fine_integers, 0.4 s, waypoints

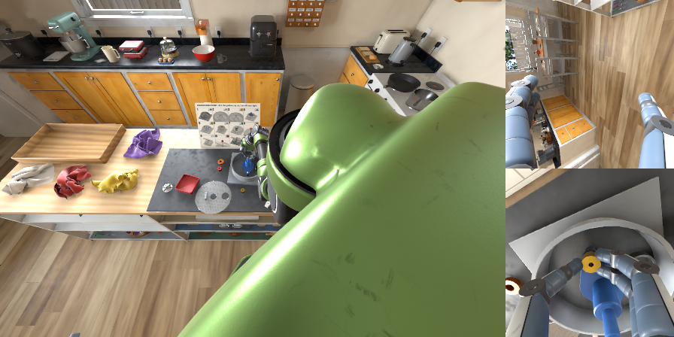R 493 -585 71, -1 -1 -100, -96 -27 1, 15, tips 0 -17 145, 12 15 146, -12 15 146. L 408 408 267, 71 41 -57, -49 -28 -82, 126, tips 0 75 145, 12 -74 147, -12 -74 147. Base. Head -54 56. Camera 75 -58 922, 33 -45 -83, -81 -59 0
49265,-58508,7145,24973,-18849,-57,1506,0,-1670,14476,1152,1546,14580,-1152,1546,14588,40792,40772,26663,-19382,11198,-5848,12610,0,7519,14543,1152,-7407,14654,-1151,-7407,14654,0,0,0,-9383,9738

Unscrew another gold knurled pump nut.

49139,-58430,7238,31195,-3704,1,13,0,-788,14181,1152,967,14368,-1151,951,14368,40775,40763,26663,-19382,11195,-5846,12610,0,7519,14542,1151,-7410,14652,-1152,-7410,14652,-4,2,-3,-9373,9737
